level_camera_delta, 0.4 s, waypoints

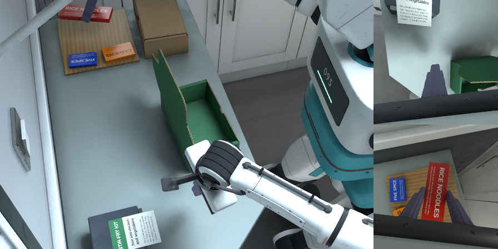R -290 917 1090, -41 91 4, 11 0 99, 55. L 27 900 485, -12 94 32, -43 -34 84, 0. Base. Camera 1931, 0 81 59, 100 0 0

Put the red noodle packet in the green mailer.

R611478420500552499498 L500500500 B500500500
